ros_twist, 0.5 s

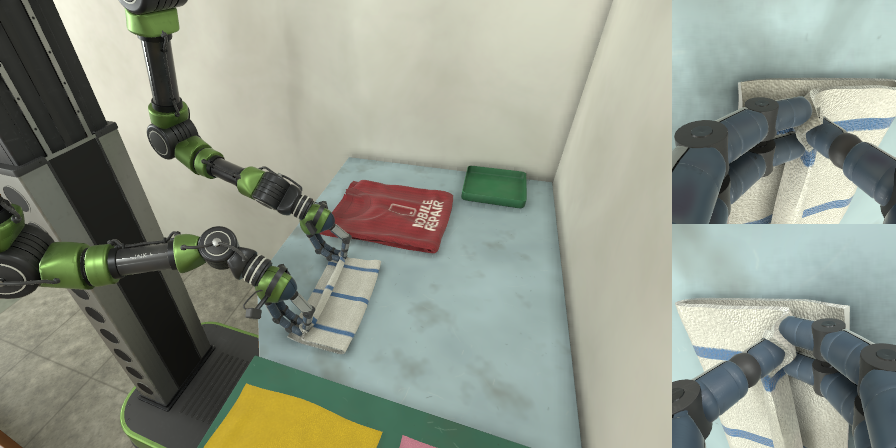R 480 -52 34, 42 0 -91, -91 0 -42, 0, tips 0 -8 144, 12 6 146, -12 6 147. L 464 183 26, 42 0 -91, 90 11 42, 0, tips 0 19 142, 12 6 142, -12 6 143. Base. Camera 768 -481 676, -33 73 -60, 93 37 -6

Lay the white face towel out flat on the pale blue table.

right_twist: {linear: {x: 0.009, y: 0.001, z: -0.001}, angular: {x: 0.00, y: 0.11, z: 0.00}}
right_gripper: {position: 0.000}
right_thumb: {thumb_x: 0.000, thumb_y: 0.000, thumb_z: 0.000}
right_index: {index_x: 0.000, index_y: 0.000, index_z: 0.000}
right_middle: {middle_x: 0.000, middle_y: 0.000, middle_z: 0.000}
left_twist: {linear: {x: 0.007, y: -0.002, z: 0.000}, angular: {x: 0.00, y: 0.11, z: 0.00}}
left_gripper: {position: 0.000}
left_thumb: {thumb_x: 0.000, thumb_y: 0.000, thumb_z: 0.000}
left_index: {index_x: 0.000, index_y: 0.000, index_z: 0.000}
left_middle: {middle_x: 0.000, middle_y: 0.000, middle_z: 0.000}
cmd_vel: {linear: {x: 0.000, y: 0.000}, angular: {z: 0.000}}
